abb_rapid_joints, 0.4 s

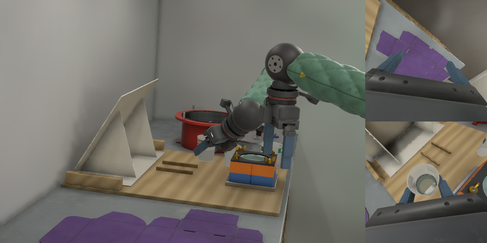R joints 115 33 -113 99 -114 104 119, 877 -244 127, 38 -66 -65, -87 -49 -1, 51. L joints 112 39 -91 89 106 -102 52, 823 199 233, 0 0 -100, 0 100 0, 110. Torso joints 458. Base. Camera 1300 1447 576, -20 -96 -21, -98 19 7
T_ROB_R: MoveAbsJ [115.0,33.5,-113.0,98.6,-114.0,103.5,118.8], vmax, fine, tool0;
T_ROB_R: g_MoveTo 51.4;
T_ROB_L: MoveAbsJ [111.6,39.2,-91.0,89.2,106.4,-102.5,51.6], vmax, fine, tool0;
T_ROB_L: g_MoveTo 110.0;
Set_torso [458.5];
Set_base [0.0,0.0,0.0];

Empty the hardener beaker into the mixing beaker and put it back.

T_ROB_R: MoveAbsJ [120.5,41.0,-112.7,105.5,-101.8,104.4,125.6], vmax, fine, tool0;
T_ROB_R: g_MoveTo 47.6;
T_ROB_L: MoveAbsJ [111.6,39.2,-91.1,89.1,106.3,-102.5,51.5], vmax, fine, tool0;
Set_base [0.0,0.1,0.0];
